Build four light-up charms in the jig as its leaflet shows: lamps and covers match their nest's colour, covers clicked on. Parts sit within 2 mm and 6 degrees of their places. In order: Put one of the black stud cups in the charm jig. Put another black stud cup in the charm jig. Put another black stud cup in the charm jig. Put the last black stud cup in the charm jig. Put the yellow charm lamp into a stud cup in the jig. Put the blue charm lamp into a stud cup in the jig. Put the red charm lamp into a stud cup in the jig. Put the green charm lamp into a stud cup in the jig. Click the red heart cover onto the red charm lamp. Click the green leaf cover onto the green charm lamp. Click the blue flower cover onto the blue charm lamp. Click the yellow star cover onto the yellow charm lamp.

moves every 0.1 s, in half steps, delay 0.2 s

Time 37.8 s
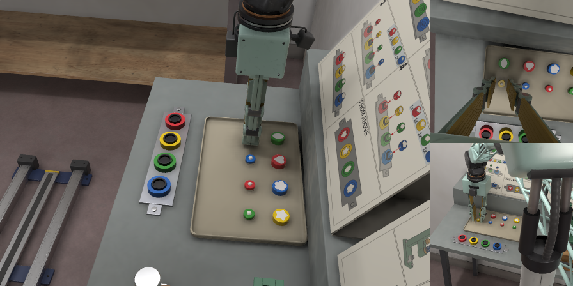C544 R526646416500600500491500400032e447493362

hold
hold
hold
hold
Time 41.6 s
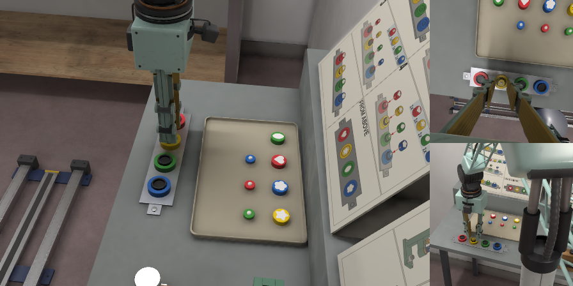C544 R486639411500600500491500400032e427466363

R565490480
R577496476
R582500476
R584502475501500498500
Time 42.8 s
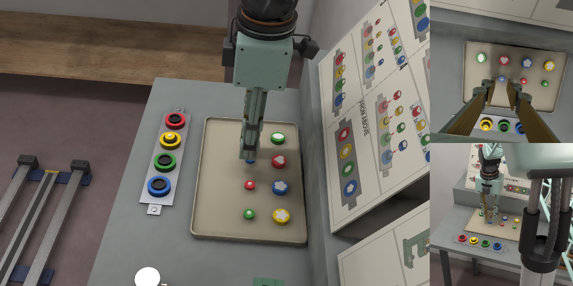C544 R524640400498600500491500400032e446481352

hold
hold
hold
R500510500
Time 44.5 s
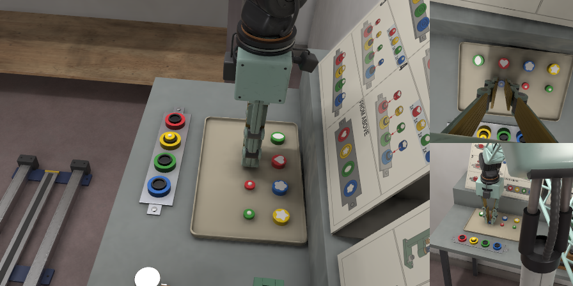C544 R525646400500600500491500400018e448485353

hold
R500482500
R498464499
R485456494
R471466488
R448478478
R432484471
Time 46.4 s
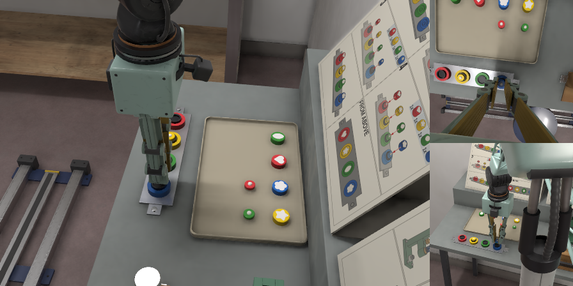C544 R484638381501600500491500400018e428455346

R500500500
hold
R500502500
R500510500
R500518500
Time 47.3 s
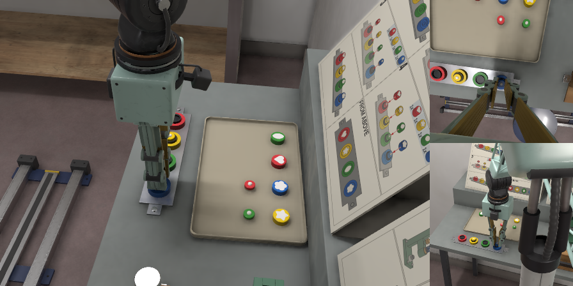C544 R483642381500600500491500400018e430458347

R500500500
hold
hold
hold
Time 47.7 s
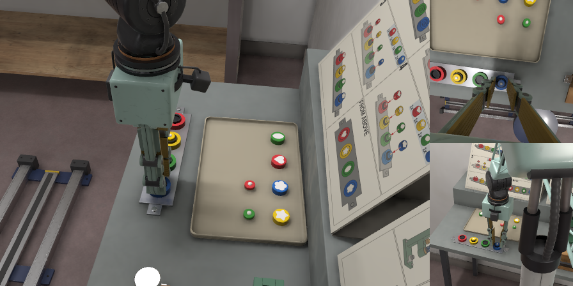C544 R483643381500600500491500400033e430458347

hold
R500488500
R502476501
R513470499
R530476502
R549486501
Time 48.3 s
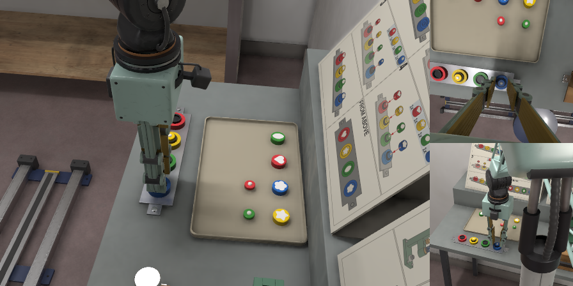C544 R483640381500600500491500400033e429456347

R566492502
R581496504
R587498504
R590502503
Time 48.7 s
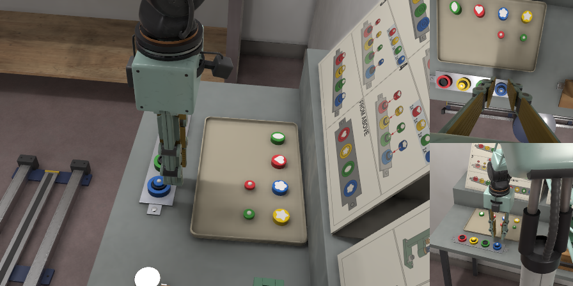C544 R492637382500600500491500400033e432458345

R590504503
R579508503
R569512501
R551518502
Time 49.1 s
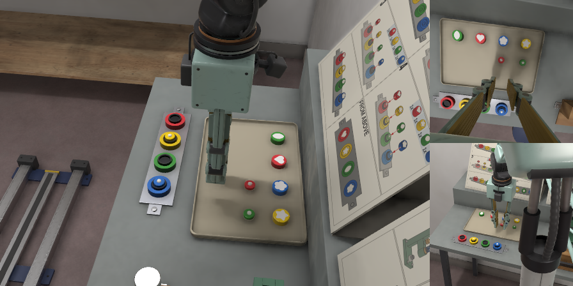C544 R511636383498600499491499400033e441467343

R536520502
R522522500
R511520500
R503514499
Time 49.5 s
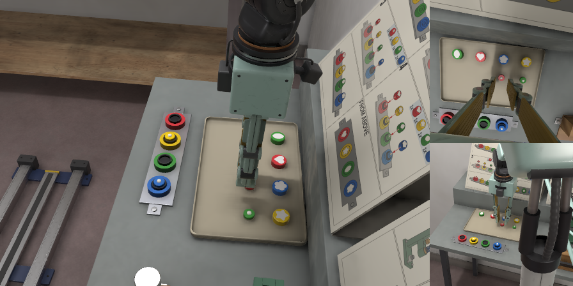C544 R523640383498600499491499400033e447475343

hold
R500500500
hold
R500502500
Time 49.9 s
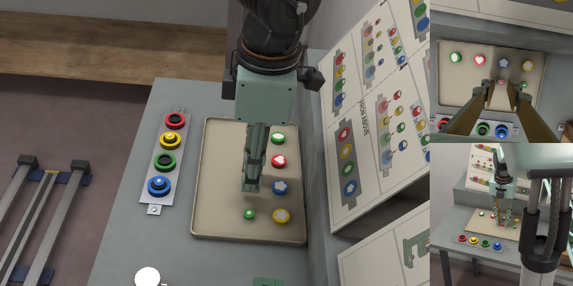C544 R524643383499600500491500400033e448477344

R500508500
R500516500
R500518500
R500512500
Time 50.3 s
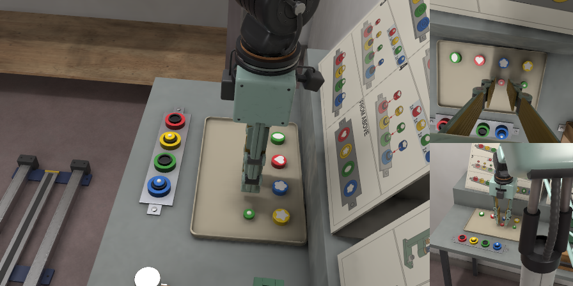C544 R524643383500600500491500400033e448477344

hold
hold
R500500500500500500468
hold
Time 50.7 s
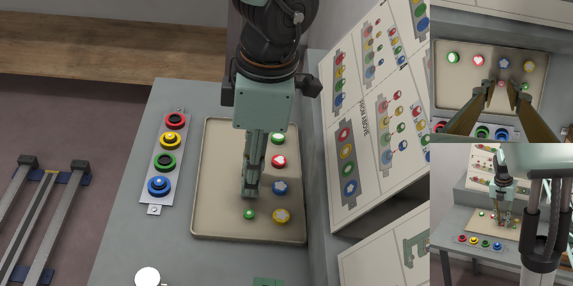C544 R524646383500600500491500400033e449479344

hold
hold
hold
hold
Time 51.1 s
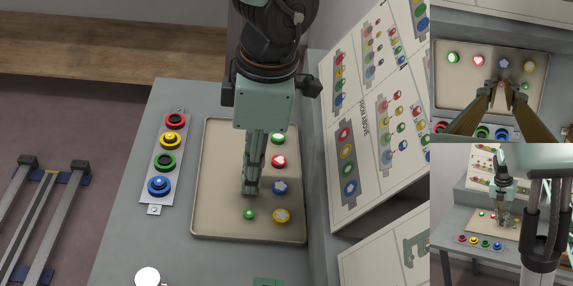C544 R524646383500600500491500400019e449479344

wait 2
R500482500
R499464502
R491456511
R478466526
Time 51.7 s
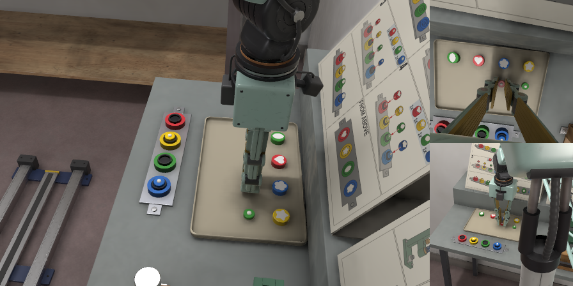C544 R524644383500600500491500400018e449478344

R464478544
R454484559
R443492569
R437498573
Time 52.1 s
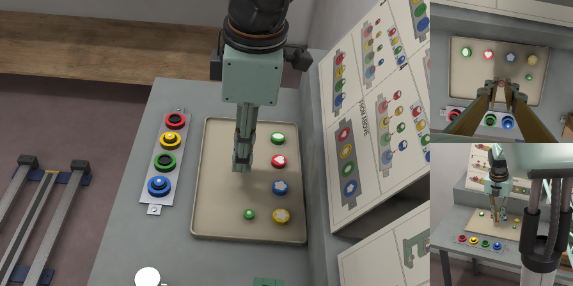C544 R519637390500600500491500400018e444473346

R436498575
R438498576
R437500578
R438502576
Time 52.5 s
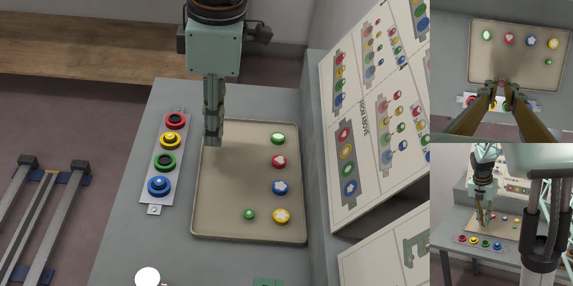C544 R505636405501600499491499400018e436470355

R443504567
R452506558
R464508544
R473510532
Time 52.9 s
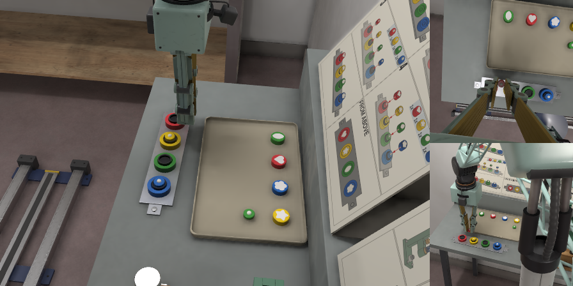C544 R492637420501600499491499400018e428470365

R485510520
R493508510
R499506502
hold
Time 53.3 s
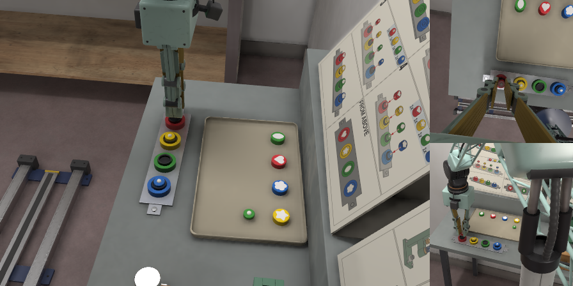C544 R487639426500600499491499400018e425471370

hold
hold
R499510502
R499518502
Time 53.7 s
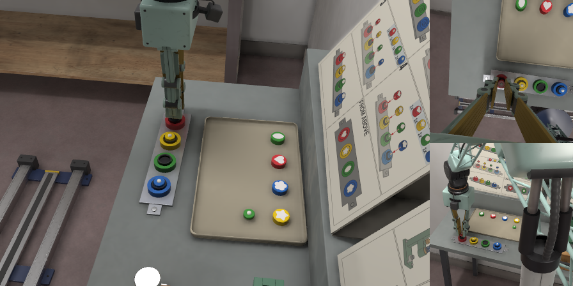C544 R487639426500600500491500400018e425471370

R500520500
R498512499500500500514
hold
R500502500
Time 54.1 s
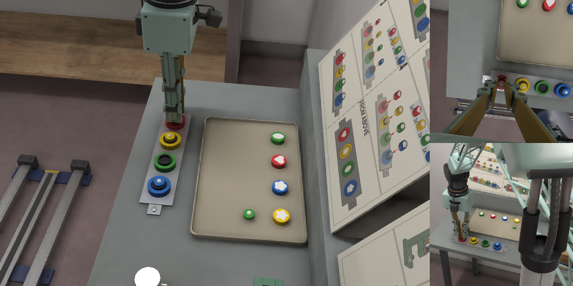C544 R487642426500600499491499400018e426473371

hold
hold
hold
R500488500
R501476498
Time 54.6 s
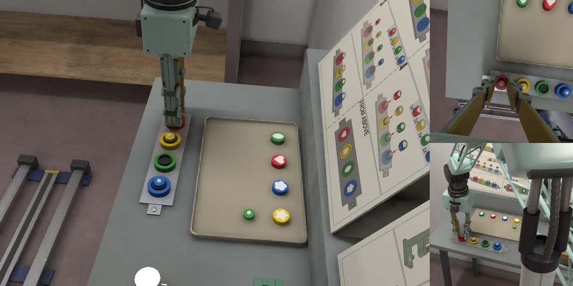C544 R487643426500600500491500400033e426474371

R508470486
R517476470
R530486450
R539490434
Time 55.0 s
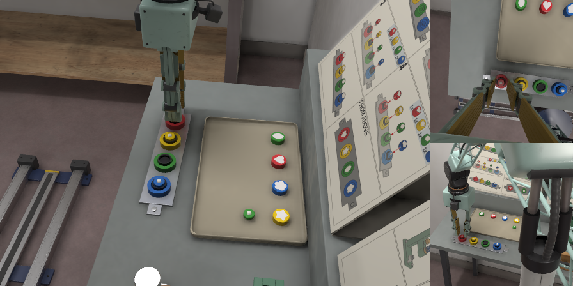C544 R488639425500600500491500400033e425471369

R546494422
R549496414500500500500
R551498411
R551500411
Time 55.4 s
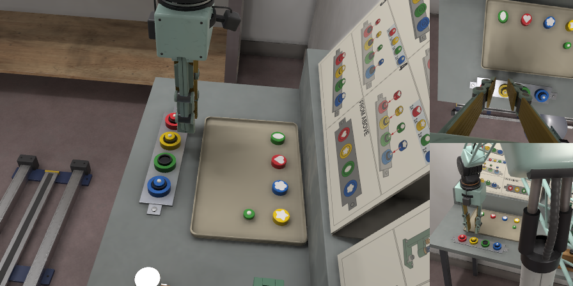C544 R496636412500600500491500400033e430468361

R551500411
R552502411
R552502411
R550504412
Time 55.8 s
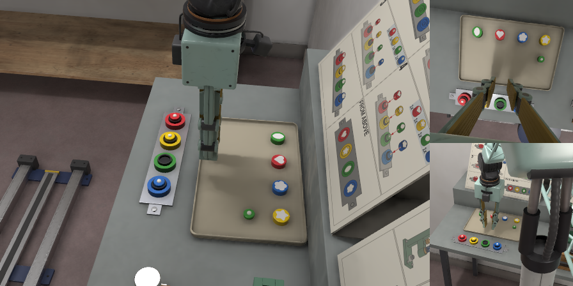C544 R507636394500600501491501400033e437467349

R545506419
R539512432
R530518450
R522520464
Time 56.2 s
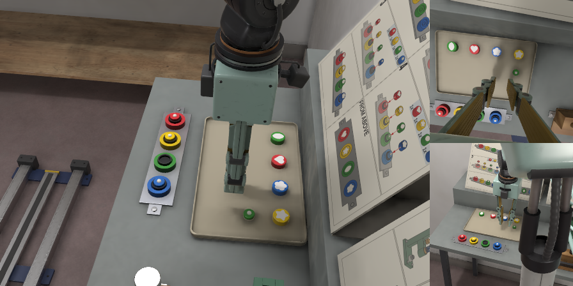C544 R518637376499600501491501400033e444468338

R512520481
R507518490
R502514494
hold
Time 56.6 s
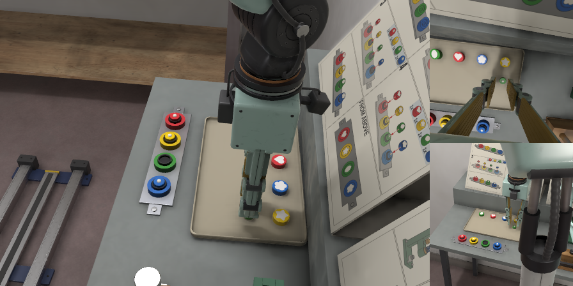C544 R523641368499600501491501400033e448471334

hold
hold
R499508502
R500516500
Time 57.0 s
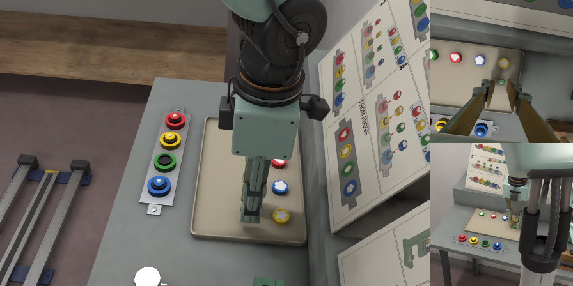C544 R523642367500600500491500400033e449472334

R500518500
R500512500
hold
hold
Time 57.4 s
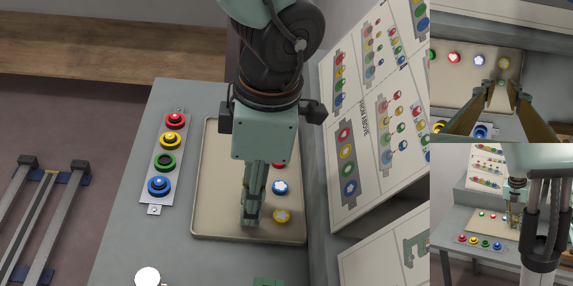C544 R523645367500600500491500400033e450474335

R500500500500500500468
R500500500
hold
hold
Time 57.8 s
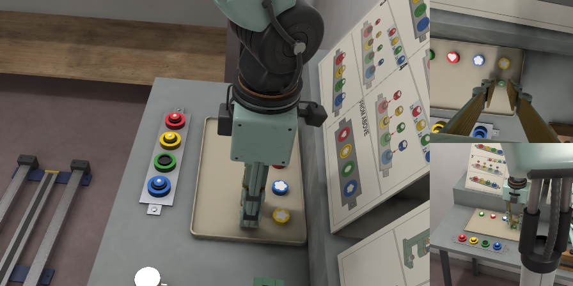C544 R523646367500600500491500400033e450474335

hold
hold
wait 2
R500482500
R497464501
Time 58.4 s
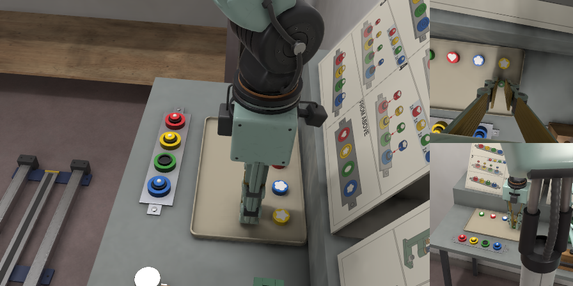C544 R523646367500600500491500400018e450474335

R487458510
R474468521
R454478537
R436482549
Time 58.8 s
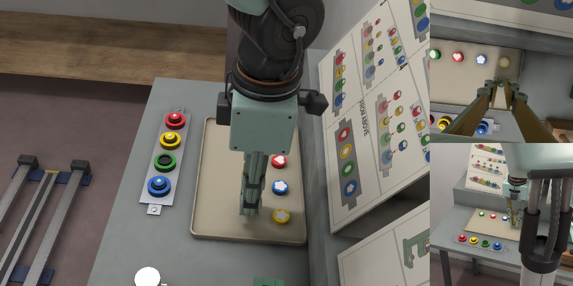C544 R522640368500600500491500400018e447470334

R426492558
R422496562
R418500565
R419502564
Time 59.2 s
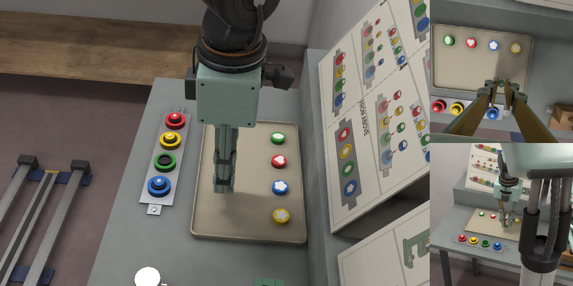C544 R510636377501600500491500400018e439463340

R426502558
R437504547
R454508537
R467512527
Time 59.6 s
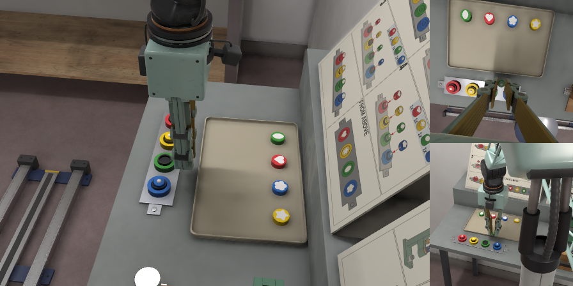C544 R493636390501600499491499400018e430459350

R480510516
R490510509
R497506503
hold
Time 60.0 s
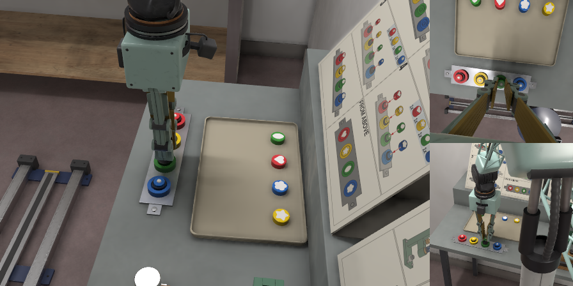C544 R485638396500600499491499400018e427459354

hold
hold
R501510498
R501518498
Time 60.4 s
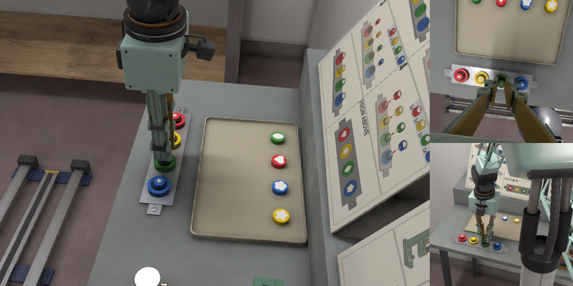C544 R484639396500600500491500400018e427460354

R500520500
R500512500501500498513
hold
R500502500500500500500
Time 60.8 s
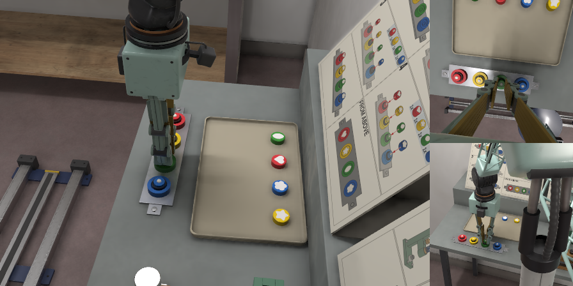C544 R484642396499600500491500400018e429462355

hold
hold
hold
hold
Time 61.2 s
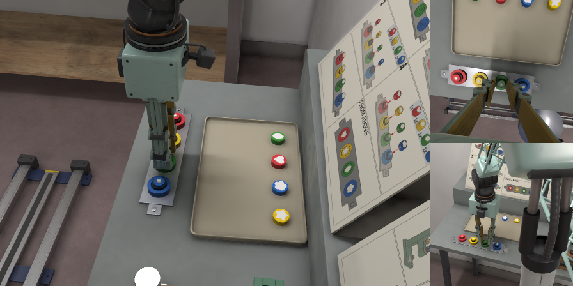C544 R484643396500600500491500400032e429462355

hold
R500486500500500500509
R502472501
R515468500
R532474501
R556484502
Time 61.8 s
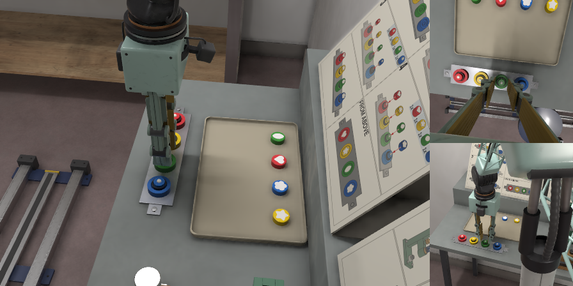C544 R485639396500600500491500400040e428460355

R570488503
R585496503500498500500
R592498502
R597500502
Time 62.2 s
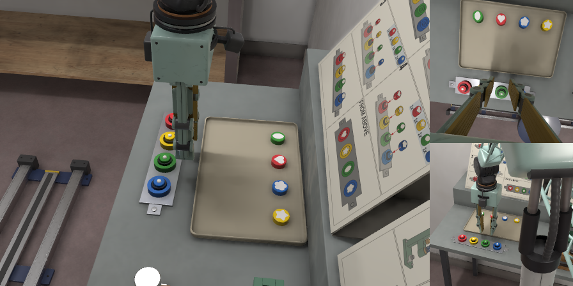C544 R497635397499600500491500400041e431462352

R598502504
R596504504502498496500
R596506504
R586510502
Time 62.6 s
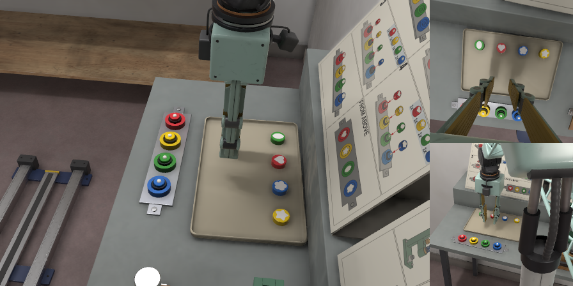C544 R517635398498600499492499400041e441473351

R575514501
R556522502
R540524502
R525526502
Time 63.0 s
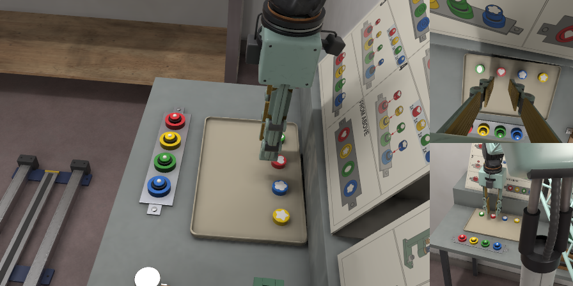C544 R534637399498600500493499400041e450485350

R513524501
R506516500
hold
hold
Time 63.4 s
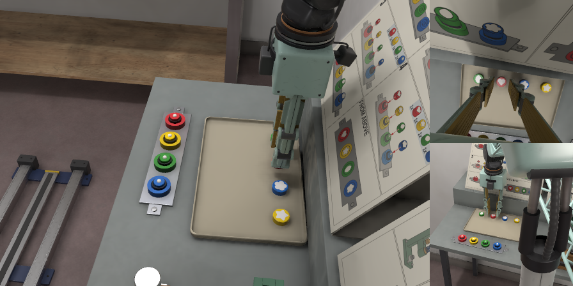C544 R539642399499600500493500400041e453493351

hold
R500510500
R500518500500498500500
R500520500
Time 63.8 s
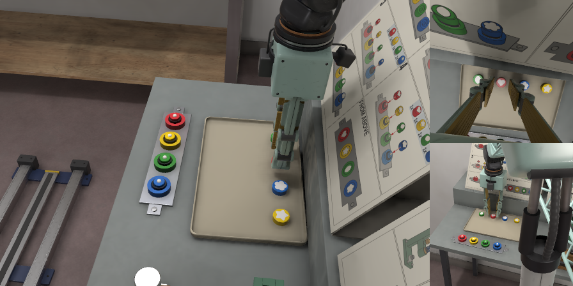C544 R539643399500600500493500400041e453492351

R500512500
R500506500
hold
R500500500500500500460
